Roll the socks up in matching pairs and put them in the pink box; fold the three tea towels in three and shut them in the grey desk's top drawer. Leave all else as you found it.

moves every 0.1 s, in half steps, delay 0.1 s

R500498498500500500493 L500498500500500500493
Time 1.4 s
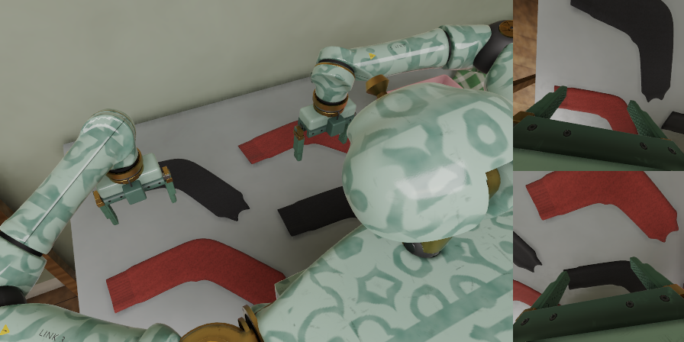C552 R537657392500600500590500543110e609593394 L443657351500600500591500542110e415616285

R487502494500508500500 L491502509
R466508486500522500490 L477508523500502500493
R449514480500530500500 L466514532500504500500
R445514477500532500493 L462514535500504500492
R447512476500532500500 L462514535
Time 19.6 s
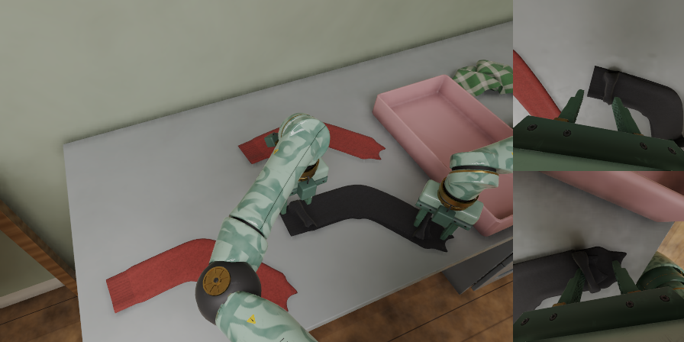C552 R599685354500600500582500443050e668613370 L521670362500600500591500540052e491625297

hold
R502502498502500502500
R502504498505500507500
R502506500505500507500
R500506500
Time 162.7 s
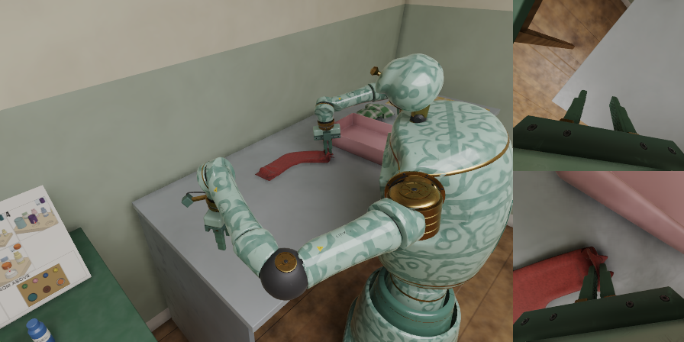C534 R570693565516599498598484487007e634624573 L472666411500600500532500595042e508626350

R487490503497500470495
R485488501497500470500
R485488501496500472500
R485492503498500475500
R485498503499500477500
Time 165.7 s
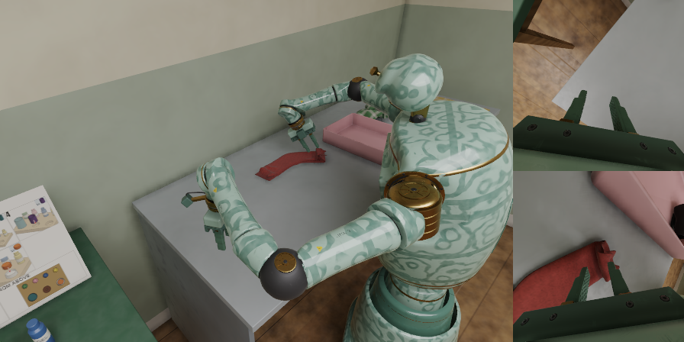C534 R554687568545589494588454489034e600622570 L472667411500600500532500595042e508626350

R509484498505500534500
R509486498505500534500
R513494497503500533500
R519504496503500533500
R523510497503500533500
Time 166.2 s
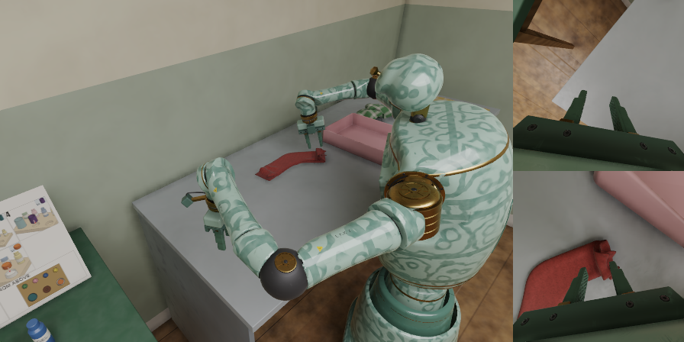C534 R556685567519598497597480487040e616622574 L472667411500600500532499595042e508626350

R523510497505500534500
R523510497505500534500
R520508494503500531500
R513504497501500521500
hold
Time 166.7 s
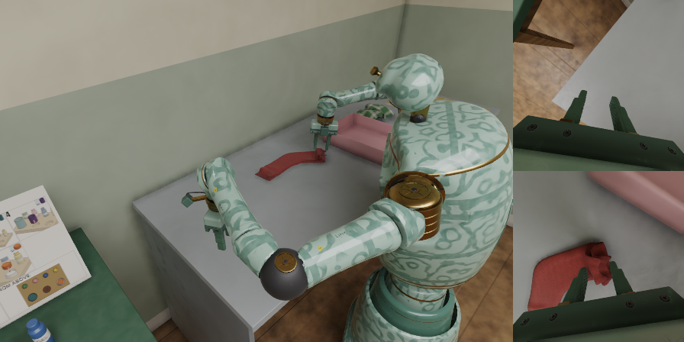C534 R562688567491600501599509487040e637623573 L472666411500600500532499595042e508626350

R502500500
hold
R502500498
R501506496501500506500
R501514494501498515500
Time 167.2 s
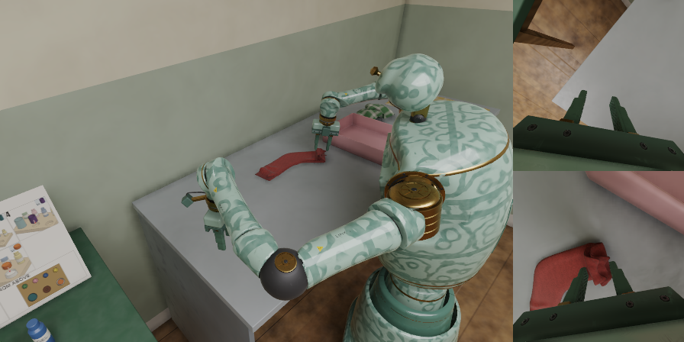C534 R562688567489599501599511487040e640623572 L472667411500600500532500595042e508626350

R503518495502498519500
R503516495502498519500
R501514496503498515500
R499514496502500511500
R498514500500500510500
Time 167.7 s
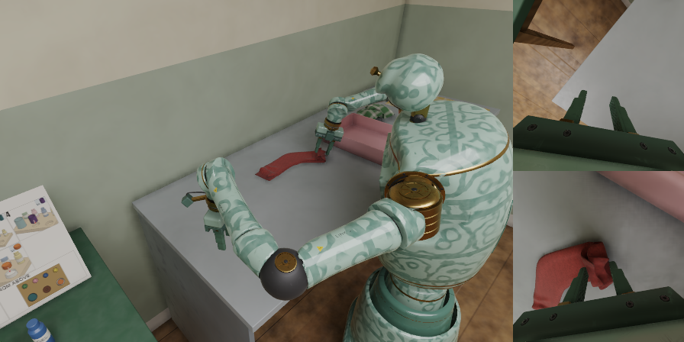C534 R562692565475597503596526489040e646623571 L472667411500600500532500595042e508626350

R500514500500500510500
R498508502
R494502501
R490500500
R490498500
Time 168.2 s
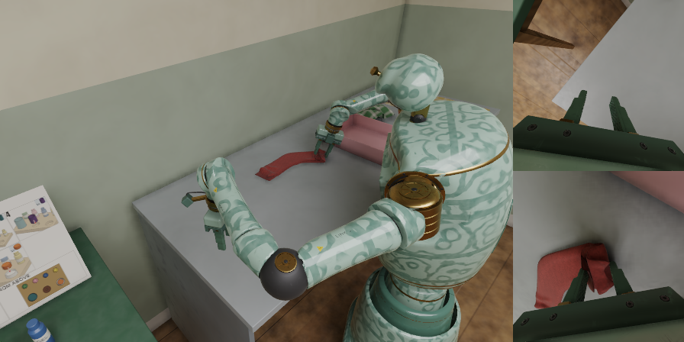C534 R561695566470595503595530489040e647623571 L472667411500600500532500595042e508626350

R492494500
R494490501
R496486501
R495486503
R491488502501500496500
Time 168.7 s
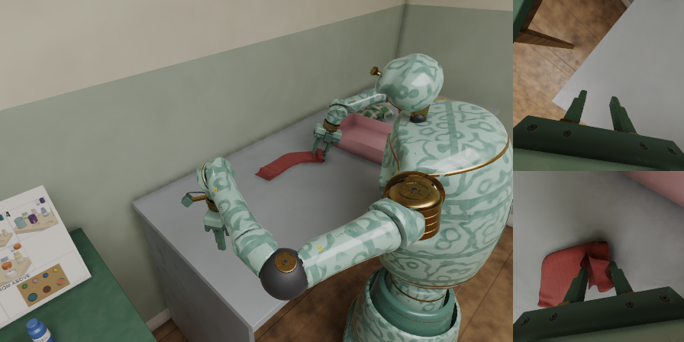C534 R559693566470595503595530489040e646623571 L472667411500600500532500595042e508626350

R489492502500500492500
R488492499500500490500
R489492502500500492500
R494494501499500496500
R498496500
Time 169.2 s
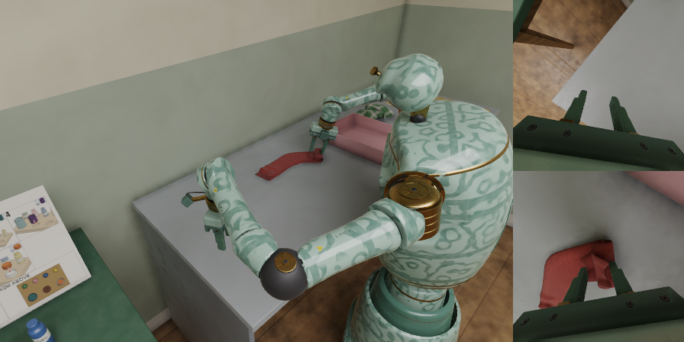C534 R556691566476597503596524489040e641624572 L472667411500600500532500595042e508626350

hold
hold
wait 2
R493502503500500492500
R487504503500500484500
R481504502498498481500
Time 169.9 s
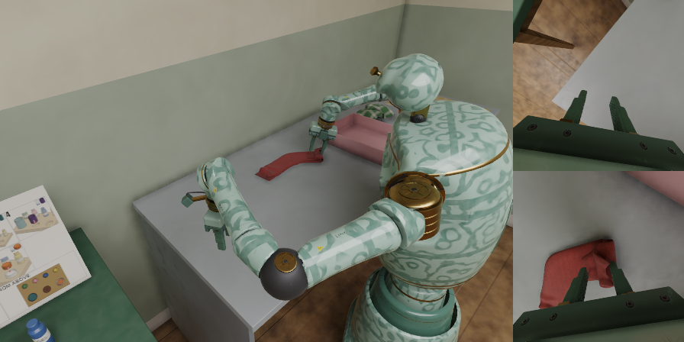C534 R555691566480598502597520489040e636624573 L472666411500600500532500595042e508626350

R481504502498500481500
R481506502498500483500
R479508501499500485500
R479510503499500485500
R479508503499500485500
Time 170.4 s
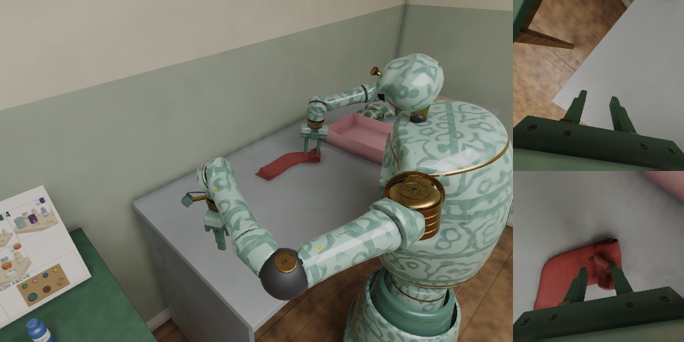C534 R550693567495600500599505489040e623626574 L472667411500600500532500595042e508626350

R481504502
R484498500
R494486501
R502476500
R506472499
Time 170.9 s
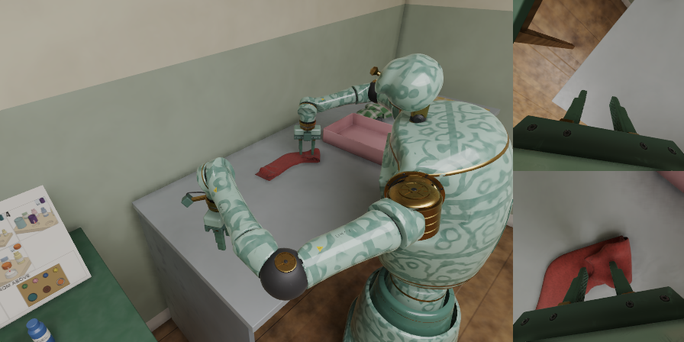C534 R546692567500600500599500489040e618626574 L472667411500600500532500595042e508626350

R511474498
R521480497501500506500
R536488496501500513500
R543494493503500515500
R543494493502500517500
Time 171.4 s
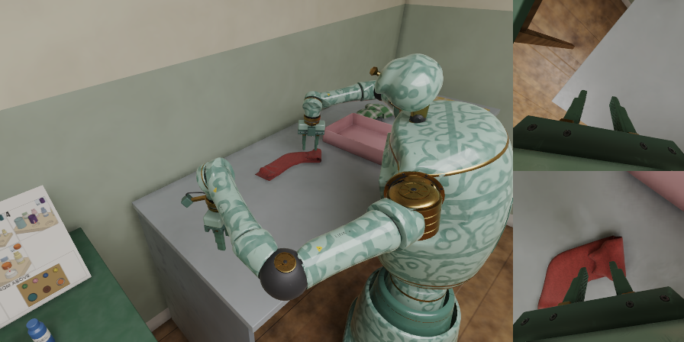C534 R550688567496600501599504489040e625625574 L472667411500600500532500595042e508626350

R543496493500500516500
R540496495501500515500
R525496498500500508500
hold
hold
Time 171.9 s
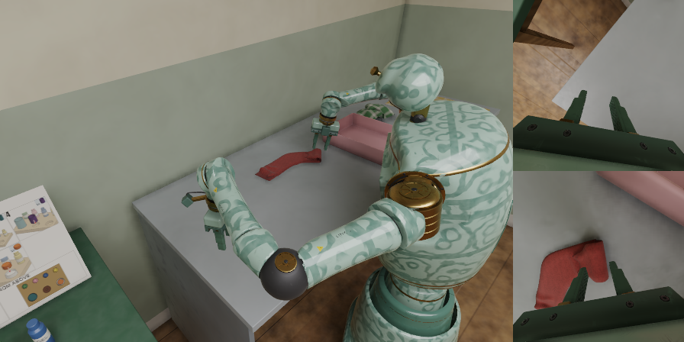C534 R560687566483599502598517489040e641623572 L472666411500600500532500595042e508626350

hold
R500512500500502500497
R498526500500504502495
R496532501500504502500
R498530502500504500500
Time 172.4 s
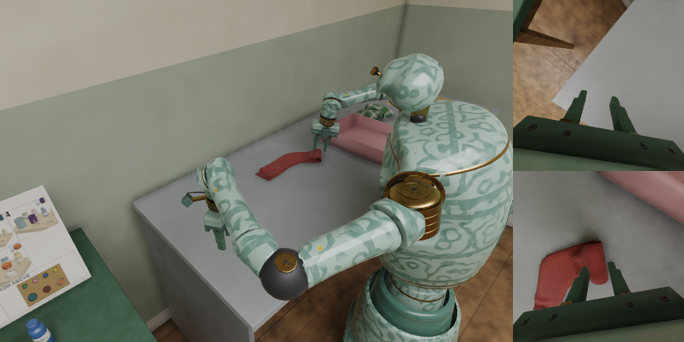C534 R560690566483598502598517487035e640624572 L472667411500600500532500595042e508626350

R500524502
R500520500
R500516500
R500514500
R502508500
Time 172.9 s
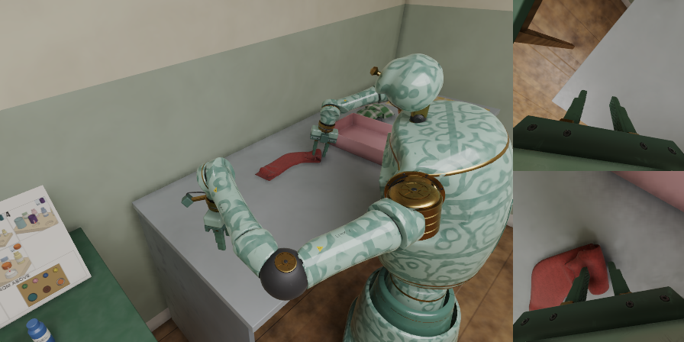C534 R559696566483599502597517486035e639625572 L472667411500600500532500595042e508626350

hold
hold
hold
R498500500501502504495
R494500499502502511491
R494500499501500513500
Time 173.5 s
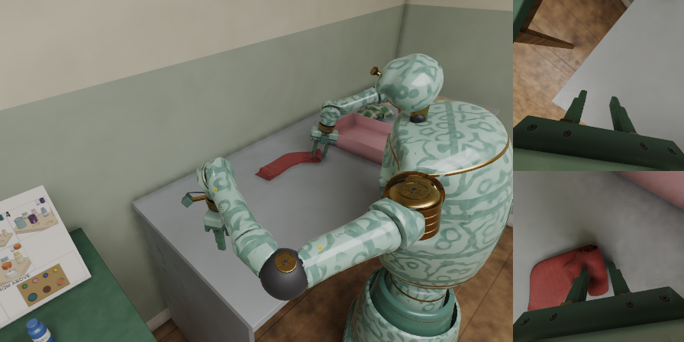C534 R559697566481598503597519485026e640625572 L472667411500600500532500595042e508626350

R494500499502500511495
R494500501
R494500501500500500494
R494498501
R494498501499500496497
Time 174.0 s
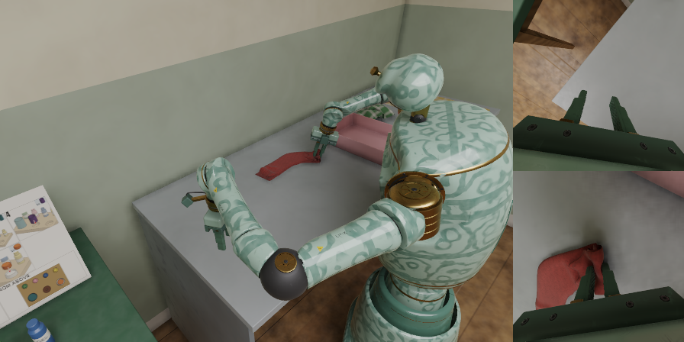C534 R557697566476597504596525485015e640625572 L472667411500600500532500595042e508626350

R496500501499500496500
R498500502499500496497
R498500502499500494500
hold
R498500500
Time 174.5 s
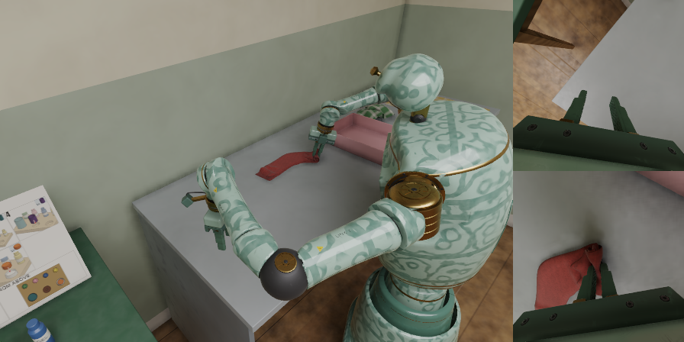C534 R556696566480598503597520485010e637625573 L472666411500600500532500595042e508626350

R500500500500500498500
R500500500500500498497
R500500500500500500500
hold
hold
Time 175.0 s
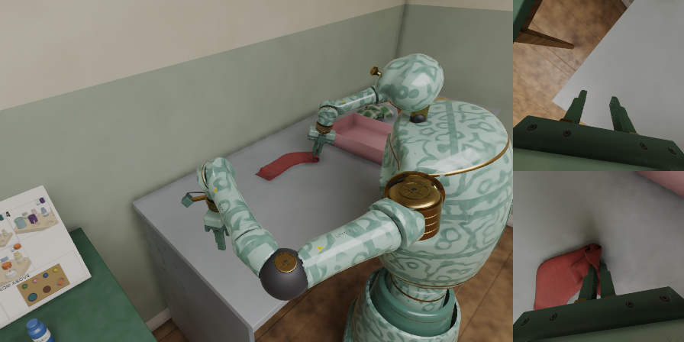C534 R556696567481598503597520485007e637626573 L472667411500600500532500595042e508626350

hold
R502500500500500500497
R502500500500500500506
R502500500500500500490
hold
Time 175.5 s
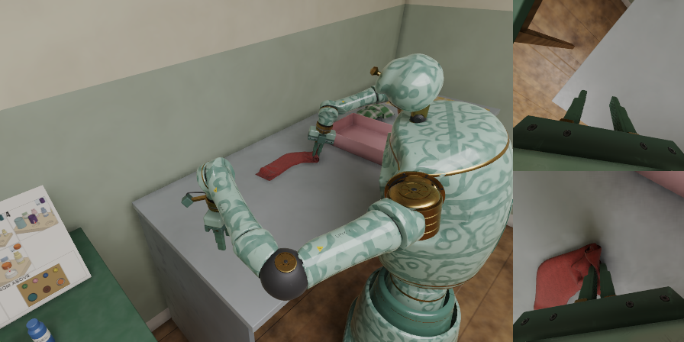C534 R556696567480598503597520485007e637625573 L472667411500600500532500595042e508626350

hold
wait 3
R498494500500498490500
R494488501499496479500
R492484500498496473500
R492484500496496472500
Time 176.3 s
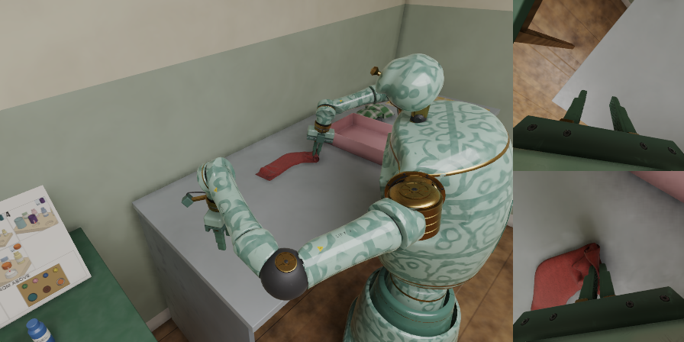C534 R555695567490599502599510487006e631626574 L472667411500600500532500595042e508626350

R494482501496494474500
R494482501498494475500e440486501
R492486500498494473500e439488498
R492490500500494471500
R494494499498494471500
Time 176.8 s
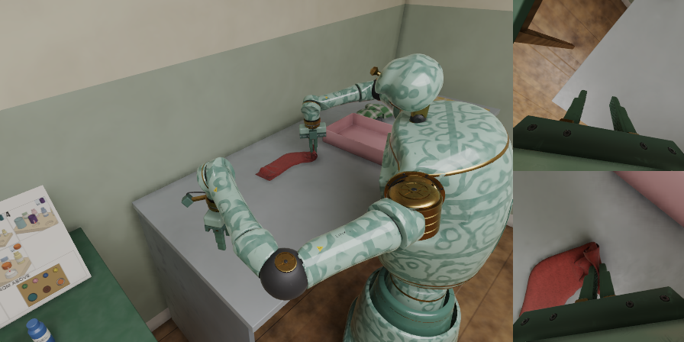C534 R553691567513599499599486492006e616624573 L472666411500600500532500595042e508626350

R494494501500494471500
R492494500500496471500
R492492500500494471500
R492492498498494471500
R492490500498494473500
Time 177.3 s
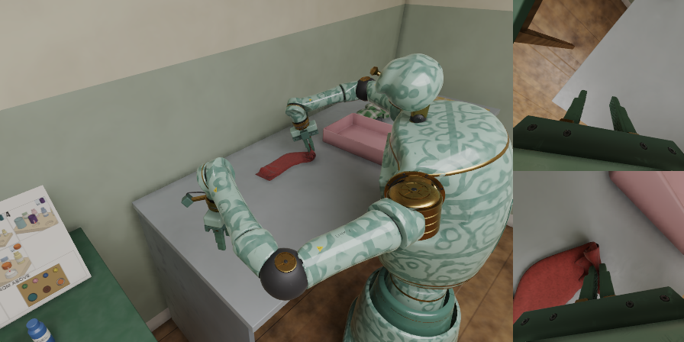C534 R551690567536593500593464496006e603623571 L472667411500600500532500595042e508626350

R494492501498494473500
R492492500500494471500
R490496500502492474500
R485498501501490476500
R485500501501488478500
